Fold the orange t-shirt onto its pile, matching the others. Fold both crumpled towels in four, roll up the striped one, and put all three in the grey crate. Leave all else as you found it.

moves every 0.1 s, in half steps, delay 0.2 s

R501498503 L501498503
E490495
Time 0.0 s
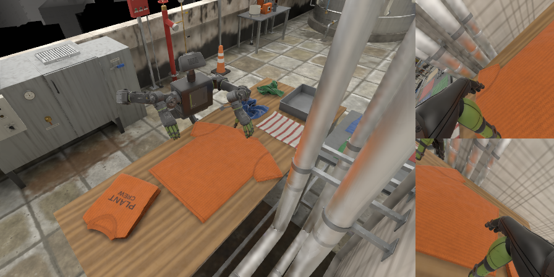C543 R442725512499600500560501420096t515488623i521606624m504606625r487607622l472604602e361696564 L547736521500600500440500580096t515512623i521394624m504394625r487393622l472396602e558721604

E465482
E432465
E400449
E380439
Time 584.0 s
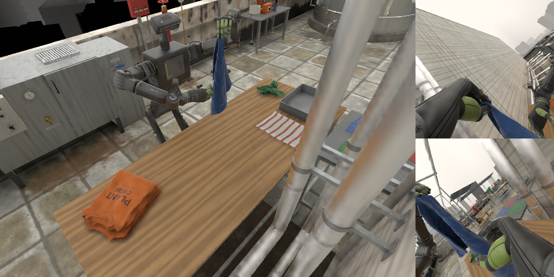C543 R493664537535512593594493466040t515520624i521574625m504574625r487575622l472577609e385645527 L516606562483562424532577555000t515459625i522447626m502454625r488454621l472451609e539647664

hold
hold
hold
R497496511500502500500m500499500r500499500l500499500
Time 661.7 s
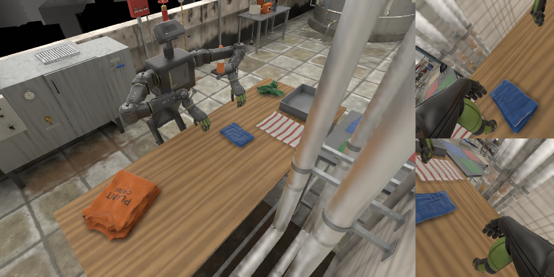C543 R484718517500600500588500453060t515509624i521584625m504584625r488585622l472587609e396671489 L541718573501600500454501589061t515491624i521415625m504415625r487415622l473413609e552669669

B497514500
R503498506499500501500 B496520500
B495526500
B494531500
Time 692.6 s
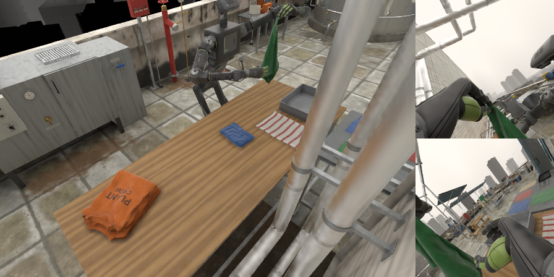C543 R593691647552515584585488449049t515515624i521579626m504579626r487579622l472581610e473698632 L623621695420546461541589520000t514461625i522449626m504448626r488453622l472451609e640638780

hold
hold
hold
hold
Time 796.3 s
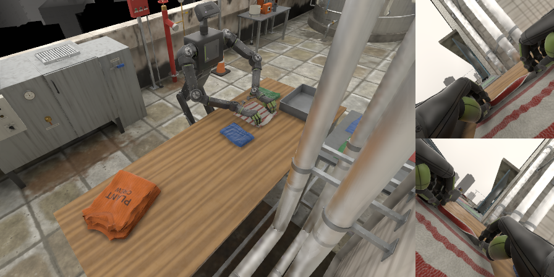C543 R586769584556573461561432460000t517546622i523559626m504556625r487551621l472552609e471732619 L616769613539573444460568561000t518454622i523441626m504444624r488447622l472445609e593713721

R499498501501500501500t501519490i496482493m500493497r500501500l500501500 L499496501501500501500t501481491i497517494m501506498
R499496501503500503500t500507497i497489496m500498499r500505500l500505500 L499496501504500504500t499493497i498509497m500502499r500496500l500496500
R500494500506500506500t499492501i498498498m500503500r500508500l500507500 L499494501506500506500t498507502i499501499m500497501r500493500l500493500e508484494
R500494500507500507500t499486503i500501499m500505501r500508500 L499494501507500507500t498512503i500499500m500495501r500492500l500493500
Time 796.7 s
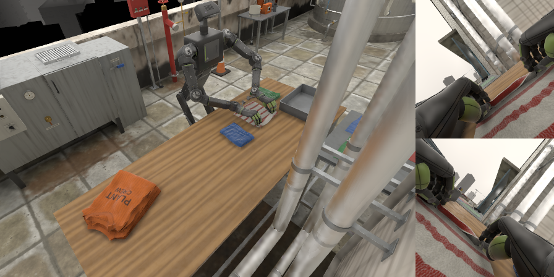C543 R587769584555574462562433459000t516546622i521560626m504556625r487552621l472554609e471731619 L616769613538574445459567562000t517455622i521441626m504444625r488447622l472444609e593712721

R500494500507500507500t499485503r500506500l500507500 L499496501508500508500t498514503m500495501l500495500
R499494501508500508500t499488502i500504500m500505500r500505500l500506500 L499496501508500508500t499511501i499496500m500496500r500496500l500496500
R499492501508500508500t500494501m500503500l500505500 L497494503508500508500t500504500
R497496503508500508500t500494500i500504500m500503500r500504500l500504500 L497494503508500508500t500503500i500496500m500497500r500496500l500496500
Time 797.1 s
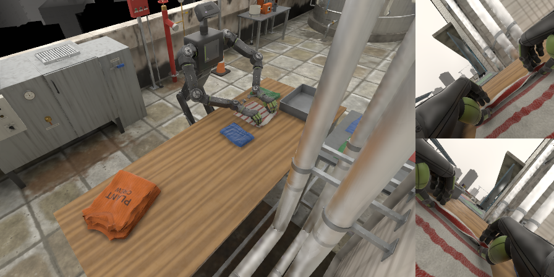C543 R587769584551580467566439455014t515533624i521561625m504562625r487561621l472563609e471728615 L616769613534580450455560566015t515469625i521439626m504438626r488438622l472437609e595709720

R499496501508500508500t500495500 L497496503508500508500t500501500
R499494501508500508500t500493500i500503500m500503500r500504500l500504500 L497494503508502508500t500503500i500497500m500496500r500496500l500496500
R497494500508500508500t500493500 L499492501508500508500
R497496500508500508500t500492500i500504500m500504500r500504500l500504500 L499494501508500508500t500504500i500496500m500496500r500497500l500496500
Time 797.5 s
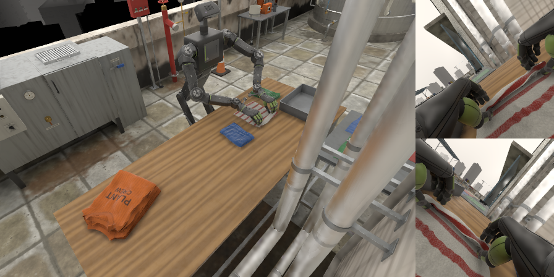C543 R586768585545585472570447452022t515528624i521565625m504565625r487566621l472567609e472724612 L615769614528585455452553570021t515471624i521435626m504435625r488434622l472432609e597705720

R497494500508500508500 L499496501508500508500
R496494501508500508500t500493500i500504500m500504500r500504500l500504500 L499496504510500507500t500504500i500496500m500497500r500496500l500496500
R496494501507500507500 L497494503510500507500
R497494503507500507500t501495500i500503500m500503500r500503500l500503500 L497494503507500507500t500503500i500497500m500497500r500497500l500498500
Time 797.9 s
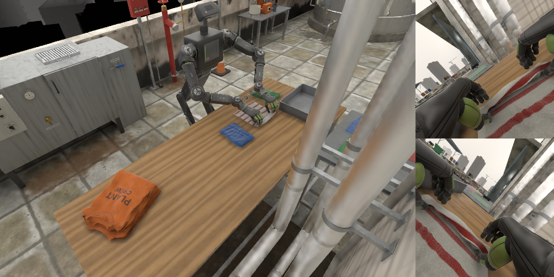C543 R586768585539589478573455448033t515521624i521569625m504569625r487570621l472572609e473720609 L615768614523589461448545573029t515475624i521431626m504431625r488431622l472428609e598701719

R497496503507500507500r500501500 L497496503506500506500l500499500
R497496500504500504500t500498501i500501500 L500498503504500504500
R497496500t500502501 L499496501503500503500
Rt500504500 L499496501
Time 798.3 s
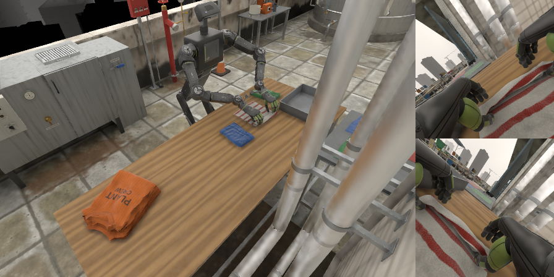C543 R585768585535592482575461446040t516517624i521572625m504572625r487572621l472575609e474717607 L615768615518592465446539575035t515478624i521428626m504428625r488428622l472426609e599698718

Rt499504500
hold
hold
Rt500501500
Rt501500500r500501500 Lt500501500r500499500l500499500
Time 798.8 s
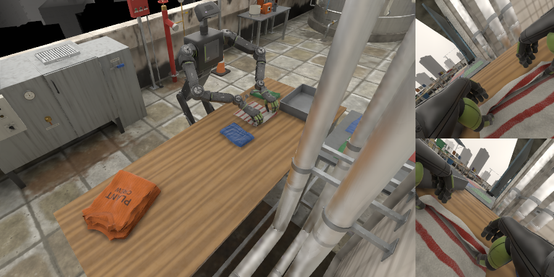C543 R585768585535592482575461446036t515521625i521572625m504572625r487572621l472575609e474717607 L615768615518592466446538575035t515478624i521428626m504428625r488428622l472426609e599698718

R499498501501500501500 L500498500501500501500
R501498501503500503500t500498500i500502500m500502500r500502500l500502500 L501498499t500502500i500498500m500498500r500498500l500498500
R503496500503500503500 L503498497503500503500
R503494500503500503500t500497500i500503500m500503500r500502500l500503500 L506498497504500504500t500502500i500498500m500498500r500498500l500498500
R501496501503500503500t500498500 L507496496506500506500
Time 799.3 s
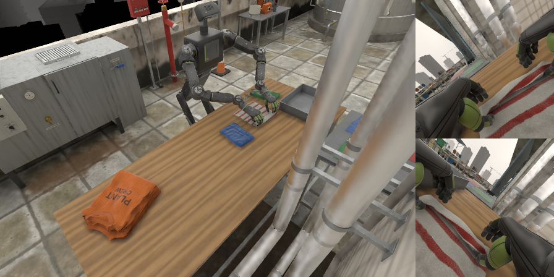C543 R585768585534593484575463446038t515521625i521573625m504573625r487574621l472576609e475717607 L615768614517593466446537575037t514479624i521427626m504427626r488426622l472424609e599697717

R501498501503500503500t500498500i500502500m500502500r500502500l500502500 L506496494506500506500t501502500i500498500m500498500r500498500l500498500
R503496500504500504500 L504496496504500504500
R503496500504500504500t500497500i500502500m500502500r500503500l500502500 L503496497504500504500t500503500i500498500m500498500r500498500l500498500
R503496500503500503500t500498500 L503496497504500504500t500502500l500498500e496480479
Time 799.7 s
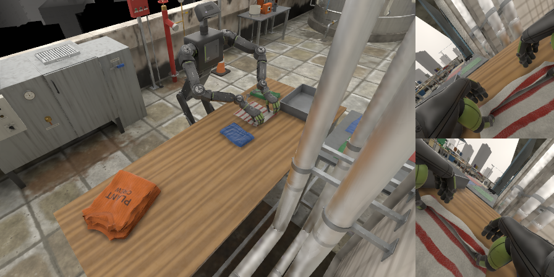C543 R586768585532594486576466445043t515518625i521576625m504576626r487576621l472578609e476715606 L617768613513595470444532577041t515481624i521425626m504425626r488424622l472422609e599695714

R501498501503500503500t500497500i500503500m500503500r500503500l500503500 L503498497504500504500t500503500i500498500m500498500r500498500l500497500e496482479
R501496499504500504500 L504496496504500504500l500498500e494486480
R501496499504500504500t500498500i500502500m500502500r500502500l500502500 L503498497506500506500t500502500i500498500m500498500r500498500l500498500e494488483
R501494499504500504500e516484496 L503496497506500506500l500499500
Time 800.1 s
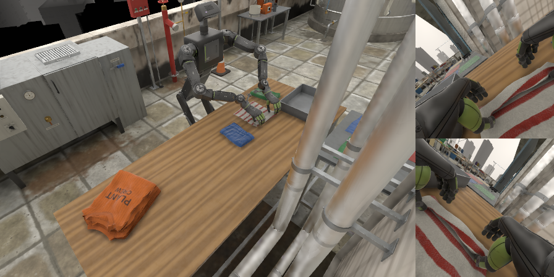C543 R587768585528595489578471444049t515515625i521579625m504579626r487579621l472581609e479713606 L618768612509596474443527578047t515484624i521422626m504422626r488422622l472419609e598691710

R500500500506500506500t500499500i500501500e516482496 L501500499508500506500
R503496497508502508500 L501500499510500507500
R501502499510500510500t500499500m500501500l501501500 L504502499508500508500
R501502499510500510500 L504504499508500508500
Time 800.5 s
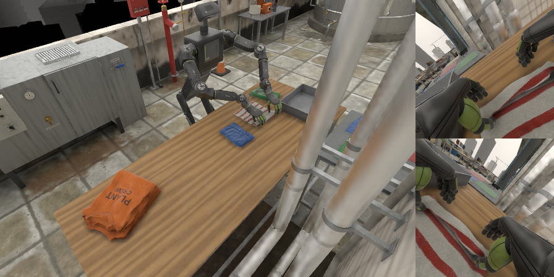C543 R587768585525597493578476443051t515514625i521580625m504580626r487580621l472582609e481710605 L618768611505597478442521579049t515485624i521421626m504421626r487421622l472418609e598688708

R501504499511500511500i500501500r500501500l500501500 L504502499508500508500
R501502499511500511500 L501504499510500510500e483498475
R501504499510500510500t500499500 L501504499508500508500
R501504499510500510500 L500506500508500508500
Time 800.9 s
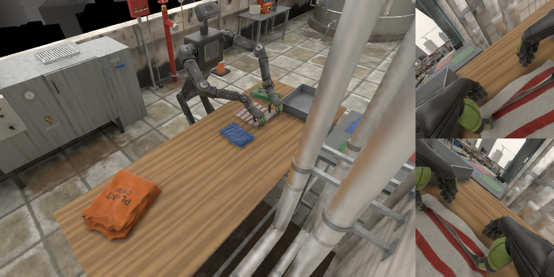C543 R588769584515599502580489441052t515513625i521581625m504581626r487581621l472583609e486706605 L620770610497599486441510580049t515485624i521421626m504421626r487421622l472418609e594684701

R501502499511500511500m500501500 L499504499508500508500
R500500497511502511500 L500502500510500510500
R501498499510500510500t500505500i500495500m500495500r500495500l500495500 L496500501508500508500t500499500i500501500m500501500r500506500l500506500
R503498500507500507500t501509499m500497499r500494500l500494500 L494498503506500506500t501491499i500505499m500503499r500507500l500507500
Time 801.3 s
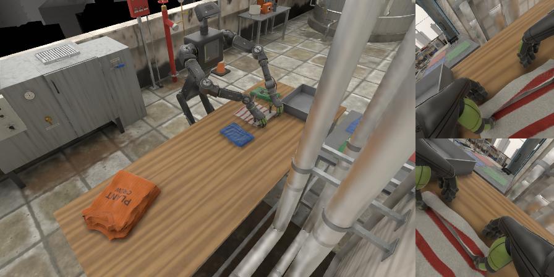C543 R588771584507599510580501441054t515513625i521581625m504581626r487581621l472583609e492704607 L620771610491599493440500580049t515485624i521421626m504421626r487421622l472418609e591687698

R501498501504500504500t500505500i500495500m500495500 L494498506504500504500t500495500i500506500m500506500l500504500
R500498500503500503500t500504500i500495500m500495500r500495500l500495500 L493498507t500496500i500505500r500505500l500505500
R500496497t500508500i500495500m500489500r500495500l500495500 L492498508501500501500t500497500i500504500m500505500r500506500l500505500
R500496497501500501500t500504500i500495500m500495500r500495500l500495500 L494496508i500505500m500505500l500505500
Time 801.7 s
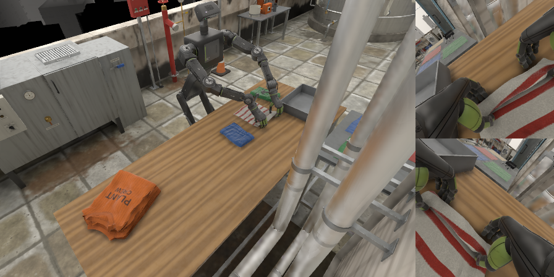C543 R589771583503599515581507441041t515519624i521574625m504575625r487575621l472577609e496703609 L619771610487599496441495580038t515480624i521427625m504426626r488428622l472425609e591689698

Rt500504500i500495500m500495500r500495500l500495500 L494496508t500496500i500505500m500505500l500503500
Rt500499500i500499500m500499500r500494500l500494500 Li500504500m500505500
Rt501513497i499494499m500496499r500494500l500494500 Lt500496500m500503500
Rt502524493i499488497m501493498 Lt500494499i500504499m500502499r500505500l500506500
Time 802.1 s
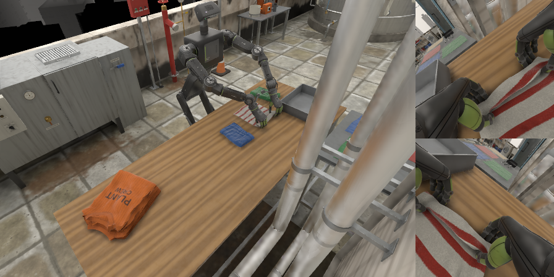C543 R589771583502599516581508441029t515524624i521569625m504568625r487568621l472570609e497703610 L619771611486599496441495580029t515476624i521432625m504432626r488433622l472430609e592688698

Rt502527491i499486496m501492498r500497500l501497500 Lt501483495i500510497m500505498r500506500
Rt501516494m500493498r500497500l501497500 Lt502476492i499514496m500507497l500505500
Rt500503499i500496499m500497499r500496500l500496500 Lt501484495i499509498m500506499r500503500
Rt500499501i500497500m500499500r500496500l500496500 Lt500494499i500504500r500503500l500502500
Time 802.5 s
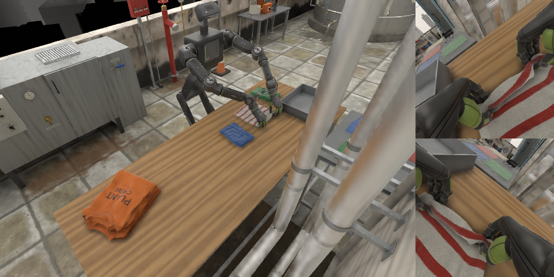C543 R589771583502599516581508441003t517543620i520561624m504561624r487563621l473564609e497703610 L619771611486599496441495580010t516463621i521440623m504437624r488438622l472436609e592688698

Rt499496502i500499500m500500501 L496498504t500498500i500502500m500502500l500503500
Rt499495502i500499500r500498500l500498500 Lt500500501i500502500r500503500l500504500
Rt499495502r500498500l500498500 Lt500502501i500501500m500502500r500503500
Rt499495502i501501501 Lt500503501m500501500
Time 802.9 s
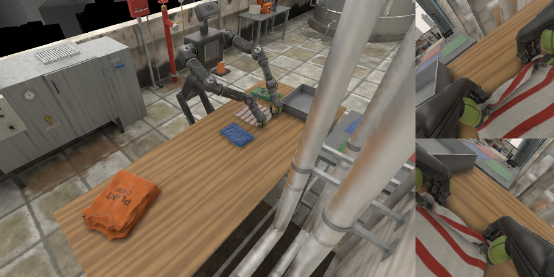C543 R589771583502599516580508441006t516540621i520561624m504561624r487559621l472561609e497703610 L618771611486599496441495580009t515463622i521440624m504438624r488441622l472439609e592688698

Rt500495502 Lt500503501l500501500
Rm500500501 Lt500503501i500500501m500501501
Rr500499500l500499500
Rm500499500 Lr500501500l500501500
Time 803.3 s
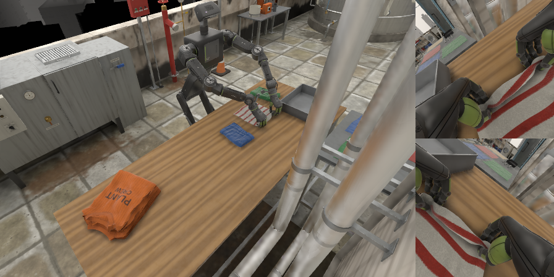C543 R589771583502599516581508441014t516533624i521562625m504561625r487557621l472559609e497703610 L618771611486599496441495580014t516468624i521440626m504439625r488443622l472442609e592688699

Rl500499500 Li500501500m500501500r500502500l500502500
R497496503497500500500r500499500 L497496503499500499500
R496496504494500497500 L496496504496500496500
R496496504492500492500 L497494506493500490500e508498511
R494496506487500487500 L496494507489500486500
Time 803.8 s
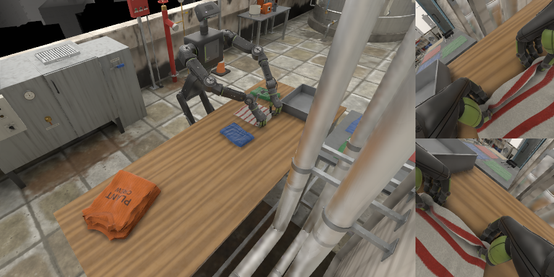C543 R589771583502599514581507441013t516533624i521562625m504560625r487556621l472558609e497703610 L618771611487599496441496580014t516469624i521440626m504439626r488445622l472443609e592688699

R494496506484500484500 L493494507486500486500e514504523
R494496506483500483500 L492494506483500486500e516520530
R494496506483500483500t499499500 L493496507483500486500e513524530
R494496508484500484500 L493496507484500484500
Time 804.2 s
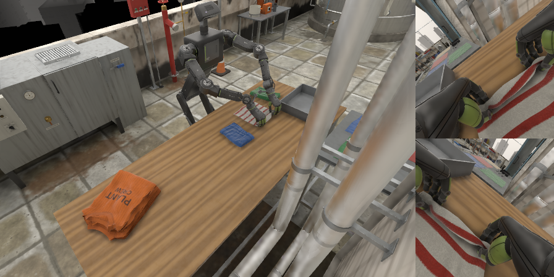C543 R589770583514599502580490441013t516533624i521562625m504560625r487556621l472558609e489705606 L618771612498599485441511580014t516469624i521440626m504439626r488445622l472443609e596687704

R494496508484500484500 L494494506484500484500
R493498507484498484500 L494494506484500484500
R494496506484498484500 L494494506484500484500m500501500
R494494506484500484500e480524506 L493494507484500484500
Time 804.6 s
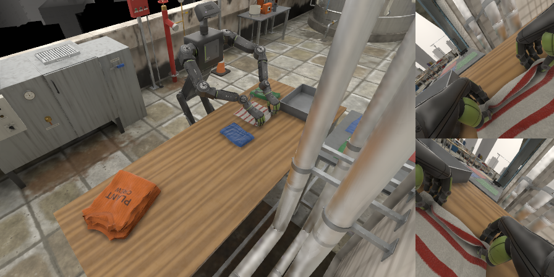C543 R589770584526596491578474443014t515532624i521562625m504560625r487556621l472558609e482710606 L617770612509596474443526578014t516469624i521440626m504440626r488445622l472444609e598694712

R493496507484500484500 L493494507483500483500r500501500
R492496508484500484500 L493492507483500483500
R490494510483500483500t500495500i500505500m500506500r501508500l500511500 L492492508483502483500
R490494510483500483500 L492494508483500483500l500501500
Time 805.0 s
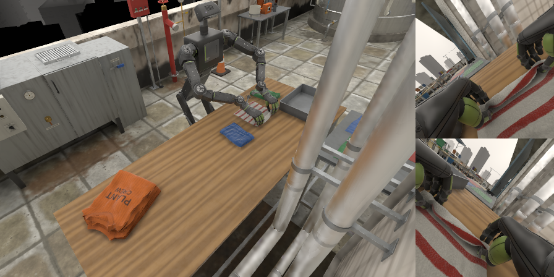C543 R588769584537591480574458447014t515532624i521562625m504560625r487556621l472558609e477717608 L617769613521591463447542574014t516469624i521440626m504440626r488446622l472444609e598702718

R490496510484500484500r500509500l501507500 L490496510483500486500e490530516
R490498510486500486500l500503500 L489494508483500486500
R492498511486500486500r500503500 L492496508486500486500
R492498511487498487500 L492498508489500489500
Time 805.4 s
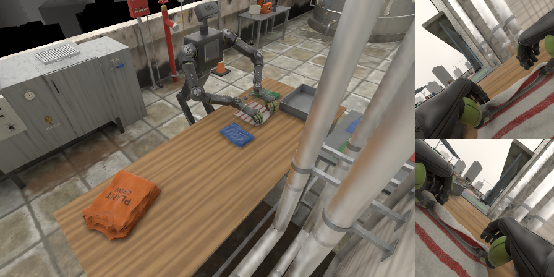C543 R586768586547583470568444453024t515527624i521567625m504566625r487566621l473568609e472724612 L615768615531582452453557568014t516469624i521440626m504440626r488446622l472444609e596709723

R492498508489498489500 L492496511489500489500
R492498508490500490500 L489496511489500489500
R492498511492500492500 L490496510492500492500i500501500
R492496508493500493500 L493498507493500493500
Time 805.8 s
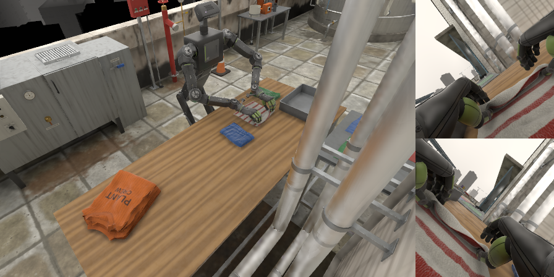C543 R585767587554575463563434458025t515527624i521567625m504566625r488567621l472569609e469730616 L614767616538575446458566563014t516469624i521440626m504440626r488446622l472444609e594713726

R494498506496500496500 L494498503t499499500
L496498501499500499500
R499498501499500499500 L499496501499500499500
L499498501
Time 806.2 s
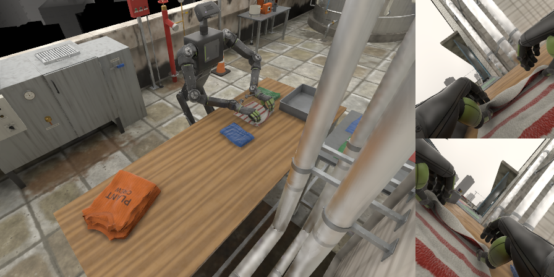C543 R584767588557572461561431461025t515527624i521567625m504566625r488567621l472569609e467731618 L613767617540572443461569560013t515469624i521441626m504440626r488446622l472444609e594715727

Lm500501499
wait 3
R500496500 L500498500
hold
R500498500
hold
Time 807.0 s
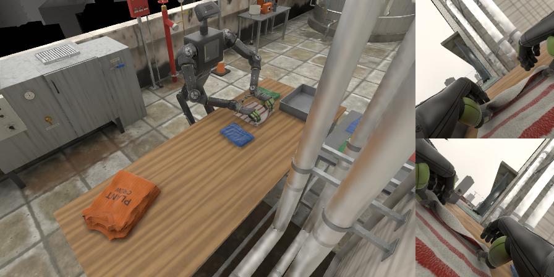C543 R584767588557572460560430461025t515527624i521567625m504566625r488567621l472569609e467732618 L613767617540572443461570560013t515469624i521441626m504441625r488446622l472444609e593715726

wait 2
R494496503 L497498503 B501500500
R492496506 L493498507 B504500500
R489498508 L489498508 B507501500
R486500511e489500494 L487498510 B509501500
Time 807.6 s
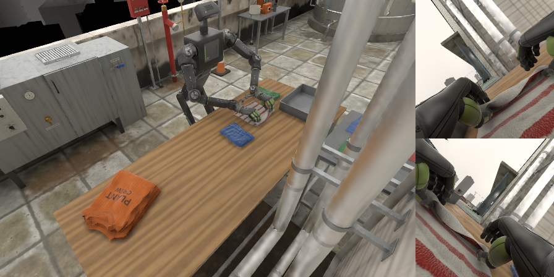C543 R584767588557572460560430461025t515527624i521567625m504566625r488567621l472569609e467732618 L613767617540572443461570560013t515469624i521441626m504441625r488446622l472444609e594715726

R483500514 L483498514 B510501500
R480498517 L479498518e504498510 B512501500
R476498518 L476498518 B514502500
R476498518 L476498518 B515502500
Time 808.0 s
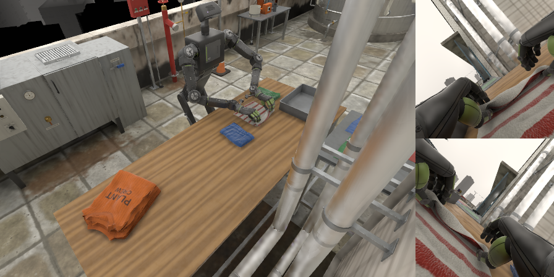C543 R584767588557572460560430461025t515527624i521567625m504566625r488567621l472569609e467732614 L613767617540572443461570560013t515469624i521441626m504441625r488446622l472444609e598715726

R479498518 L476500518 B515502500
R477498520 L477498520 B514502500
R476498518 L477496520 B514502500
R476498518 L479496518 B513501500
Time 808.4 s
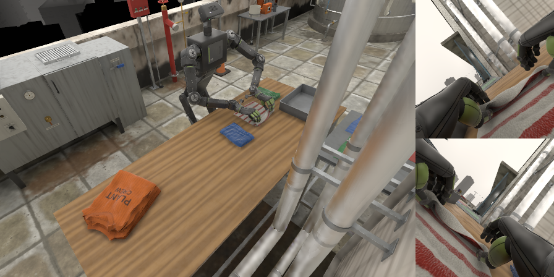C543 R584767588557572460560430461025t515527624i521567625m504566625r488567621l472569609e467733611 L613767617540572443461570560013t515469624i521441626m504441625r488446622l472444609e603716725

R482498516 L480498514 B512501500
R484498513 L483498511 B510501500
R487498510 L487496510e503496500 B508501499
R490496507 L492498508 B505501499
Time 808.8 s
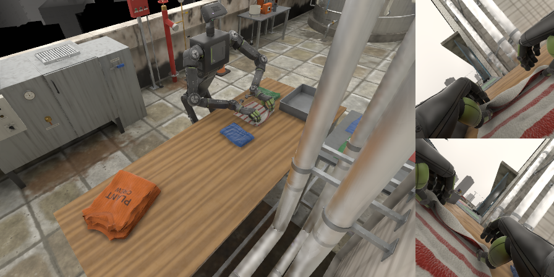C543 R584767588557572460560430461025t515527624i521567625m504566625r488567621l472569609e467734608 L613767617540572443461570560013t515469624i521441626m504441625r488446622l472444609e607717724

R493498504
L496498504
L497496503
hold
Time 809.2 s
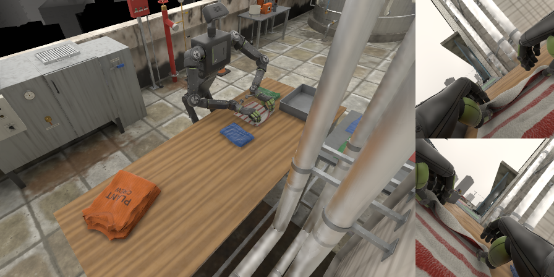C543 R584767587557572460560430461025t515527624i521567625m504566625r488567621l472569609e467734608 L613767616540572443461570560013t515469624i521441626m504441625r488446622l472444609e609717723

hold
hold
hold
hold
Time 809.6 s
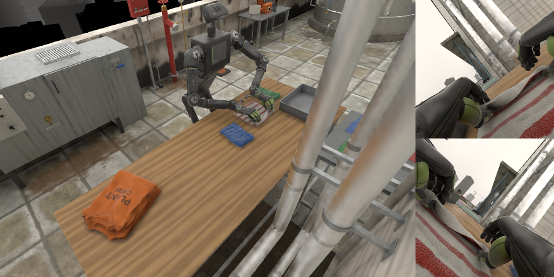C543 R584767588557572460560430461025t515527624i521567625m504566625r488567621l472569609e467734608 L613767617540572443461570560013t515469624i521441626m504441625r488446622l472444609e609717723

R500496500504500504500m500501500r500501500l500501500 Lt500496499i500502499m500501500
R503494497508500508500t500498500i500502500m500503500r500503500l500503500 Lt501487497i500507498m501504499
R504492496513500513500 Lt502477492i500512496m501506498
R506492494517500517500t500496500i500504500m500504500r500503500l500503500 Lt503471488i499515494m501508497r500501500
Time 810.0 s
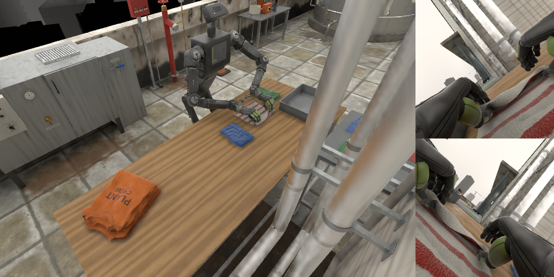C543 R584767587556574462562433459025t515527624i521567625m504567625r488567621l472570609e468733606 L613767617540572443461570560011t516467624i521442625m504441625r488446622l472444609e609717723

R504492493520500520500r500502500 Li499516493m500509496r500502500l500501500
R506494494520500520500t500497500i500503500m500503500r500503500l500503500 Lt502473488l500502500
R506494494520500520500 Lt502473487m500509496r500502499
R506494494520502520500t500497500i500503500m500503500r500503500l500503500 Lt502472487i498517493r500502499l500502500
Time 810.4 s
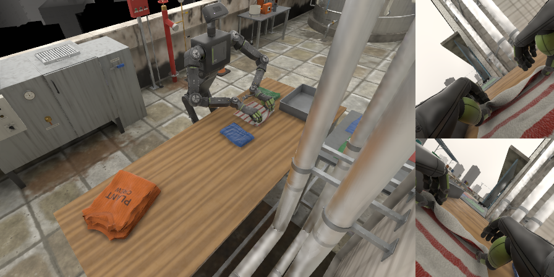C543 R585767587547583471569445453032t515523624i521570625m504571625r488571621l472573609e470729602 L613767617540572443461570560005t516463623i521443625m504442625r487446622l472445609e609717723

R504494496520502520500
R504494496518500518500t501497500i500502500m500502500r500502500l500502500 Lm501509496
R504496496518500518500 Lm501510497r500502500
R504498496520500520500i500501500m500501500r500502500l500502500e532464479
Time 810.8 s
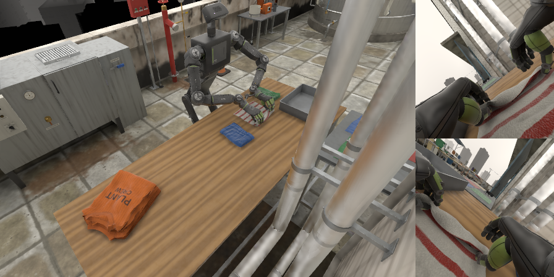C543 R586766586532594485576466445039t514520624i521574625m504574625r488574622l472576610e477720595 L613767617540572443461570560005t516463623i522443625m504443625r487448622l472447609e609717723

R506498494520500520500t500499500 Li498518493l500501500
R506498494520500520500i500501500m500501500 Lt502471487
R504502496520500520500 Lm501510496r500502499
R504504496518502518500t500499500i500501500m500501500r500501500l501501500 Li499518492l500501500
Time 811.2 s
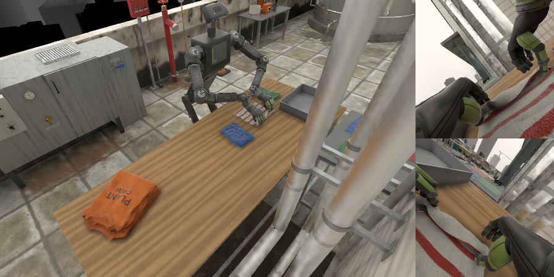C543 R587767585517598499580486442042t515518624i521575625m504575625r488576622l472578610e484714592 L613767617540572443461570560005t516463624i521444625m504444626r487449622l472448609e609717723

R503504497518502518500 Lt503470486i500519492
R503502497520500520500 Lm500510495
R501504496520500520500
R503504497518500518500t500501500r500496500l500496500 Lt502469486i493516493m500511495r501502500l500501500
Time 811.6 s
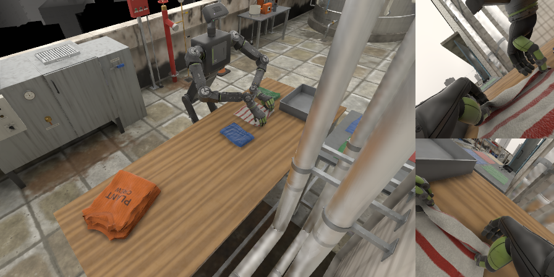C543 R588768584504599512580503440043t515518624i522576625m504576625r488577622l473579610e489711591 L613767617540572443461570560004t516463624i520444626m505444626r487450622l472449609e609717723

R501504499514500514500t500506500i499497500m500499500r500494500l500494500 Li491514494
R499502501510500510500t500501500i499500500m500501500r500498500l500498500
R497500503506500506500t500506499i500497500m500498500r500497500l500497500 Li498518492m501512494
R497496500t500498500i501500500r500503500l500502500 Li500519492r500502499
